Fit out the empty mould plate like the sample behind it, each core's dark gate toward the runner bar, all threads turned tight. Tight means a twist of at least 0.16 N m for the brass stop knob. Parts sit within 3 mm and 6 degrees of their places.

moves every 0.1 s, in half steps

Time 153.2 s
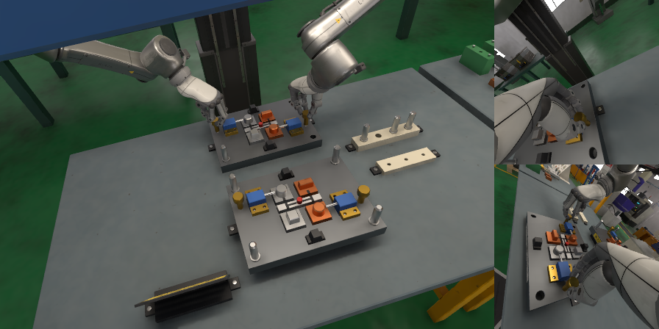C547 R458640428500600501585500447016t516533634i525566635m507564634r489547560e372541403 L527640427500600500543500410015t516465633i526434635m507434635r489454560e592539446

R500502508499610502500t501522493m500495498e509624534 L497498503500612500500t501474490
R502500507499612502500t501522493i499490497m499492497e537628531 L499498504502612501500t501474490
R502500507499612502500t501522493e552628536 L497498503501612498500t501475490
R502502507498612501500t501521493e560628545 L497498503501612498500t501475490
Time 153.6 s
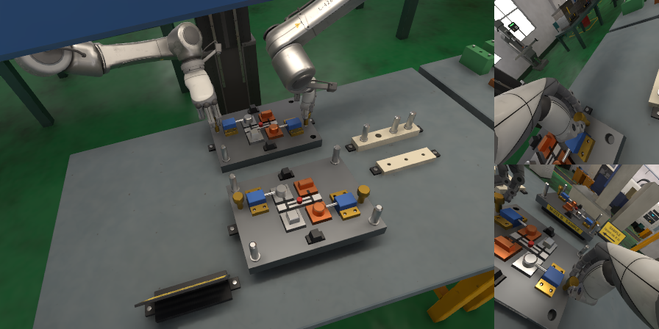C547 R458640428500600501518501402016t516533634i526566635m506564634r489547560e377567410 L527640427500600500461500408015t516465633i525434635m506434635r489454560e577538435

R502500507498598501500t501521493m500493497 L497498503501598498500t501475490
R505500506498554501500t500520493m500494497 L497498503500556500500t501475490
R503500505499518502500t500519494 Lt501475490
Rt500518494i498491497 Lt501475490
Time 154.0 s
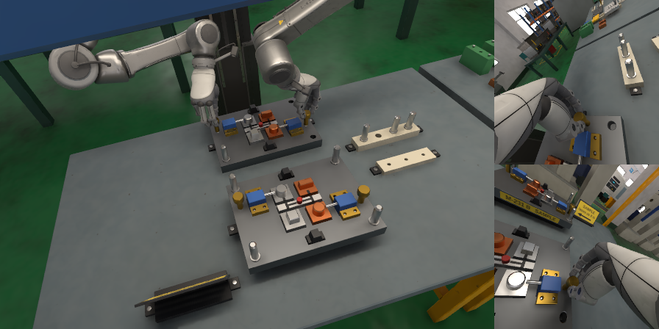C547 R458640428500600500483500402016t516534634i526567635m506564634r489547560e383582418 L527640427500600501432501426015t516465633i525434635m506434635r489454560e570537432

R503500503t500518494 Lt500475490
Rt500512496i498494498m500496498 Lt500484494i499508497m500508496
R503500503500498500500t500503500i500499500m500499500 L499498504500498500500t500496499i500502499m500502499
R503500503500482500500t500499500i500501500m500501500e494478484 L499498504500484500500t500501500i500499500m500499500
R503500503501446498500e475436464 L499498504498446499500
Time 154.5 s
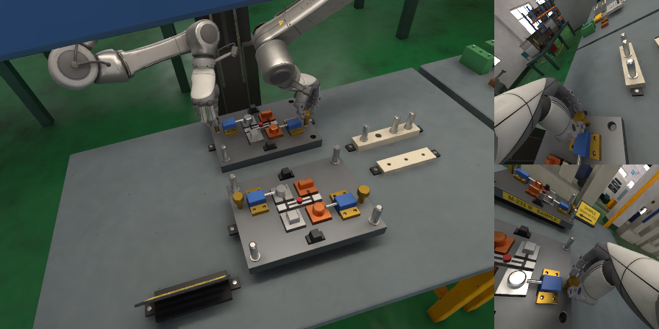C547 R458640428500600500485500401017t516533634i526567636m506565634r489547560e383580416 L526640427500600501434501425016t516466633i526433635m506433635r489454560e571537432

R503500503501414498500t500499500i500501500m500501500 L499500502498414499500t500501500i499499500m500499500
R501500502500400500500m500501500e451386454 L501500502500400500500m500499500
R501498502501396498500t499497500i500504500m500504500 L501500502500398500500t499503500i500497500m500496500
R501496502502398499500t499493499i500507499m501509500r500498504e456382473 L501498502499400502500t499506500i500494500m500493500r500501504e562506543
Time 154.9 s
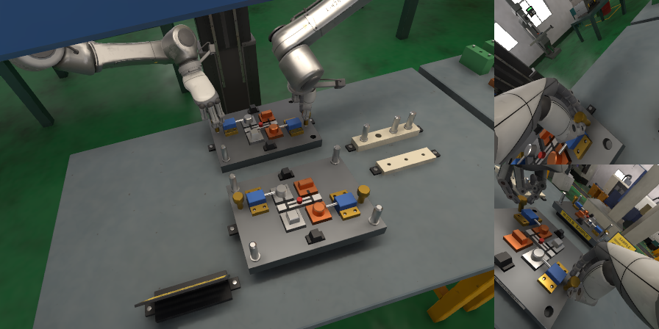C547 R458641428500600500555500416022t515531634i526569636m506567635r489547560e374559408 L526640427501600501501501400021t516468633i525430635m506431635r489454560e582540439

R499496504502398499500i500506500m501509501r500497507e458398488 L501498502499398502500t499507500i500493500r500503507
R499498502502396499500t499496500i499503500m501505501r500497507 L503498503499398502500t499504500i500496500m501496500r500503507
R499498502501396498500t500500501r500499506 L501498502498398501500t500501501r500501506e569496562
R499496502502398499500r500500504 L503500503498398499500t500500501r500500504
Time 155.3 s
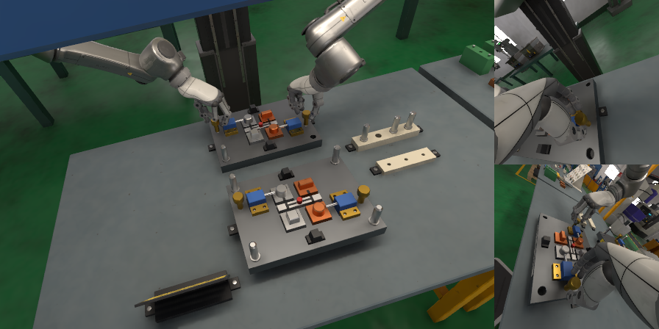C547 R458641429500600499598500478034t514525634i526575635m507575635r489544568e370539404 L526640427501600501570500429033t515474633i525424635m507425635r489457568e597539450

R500496500502402501500t500501500r500500503 L503500503499402502500r500500503
R500498500502410501500 L501500502498410501500r500500502e548482551
R500498500502418501500 L501500502498418499500
R500498500502422501500e553486476 L498498506498426501500e538512557
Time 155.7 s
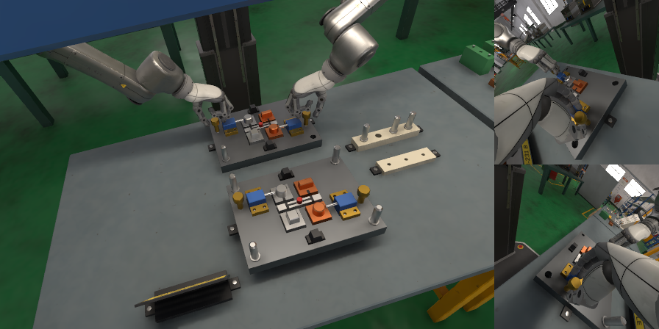C547 R458640429500600499589500545033t515526634i525575635m507575635r489544571e379529398 L527640427502600502600498490033t515474634i525424635m507425635r489457571e607535461

R500498500502426501500 L494496507497430503500e545570594
R500498500501428502500 L495498509498430501500e539610617
R504498501500420500500 L498500508496420501500
R501498502500408500500 L499500504496408499500
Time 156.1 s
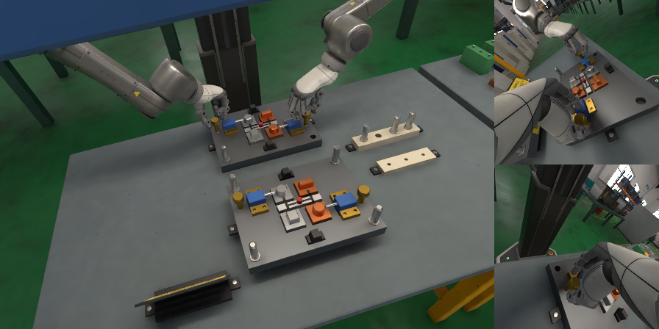C547 R458640429501600500551500586033t515526634i525575635m507575635r489544571e391528394 L526640428501600502590498544033t515474634i525424635m507425635r489457571e614555484

R501498502499400502500 L499500502496400499500
R502500501499398502500 L500500500494398498500
R500500500499398502500 L499500502494398498500
R500498500499398502500e601508496 L498498501497396497500e410622551
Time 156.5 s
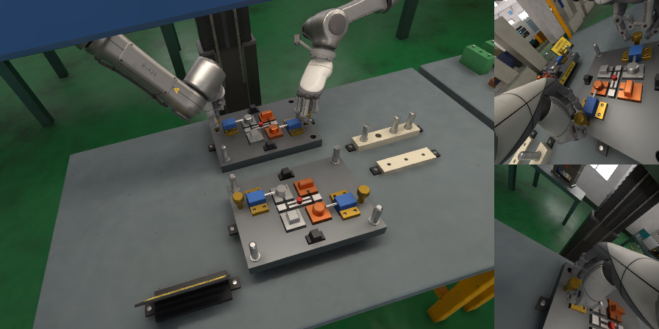C547 R458640429501600500487500599033t515526634i525575635m507575635r489544571e414526390 L527640428500600502544498590033t515474634i525424635m507425635r489457571e604584506

R502498501499398502500 L498498501497396497500
R501500502499398502500 L496498501497398495500
R501500502499396502500 L495498503499398496500e369594493
R499500502499398502500 L497496503499398496500
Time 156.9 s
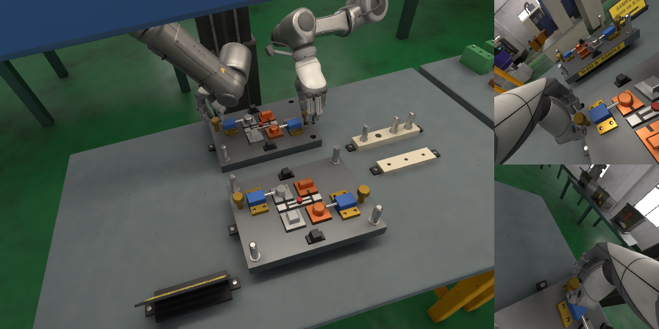C547 R458640429501600501416500554033t515526634i525575635m507575635r489544571e435525392 L527640427499600501459498591033t515474634i525424635m507425635r489457571e580606510

R501498502498428501500 L497496503499428496500
R501498502498470501500 L495496503499468496500
L496498501
hold
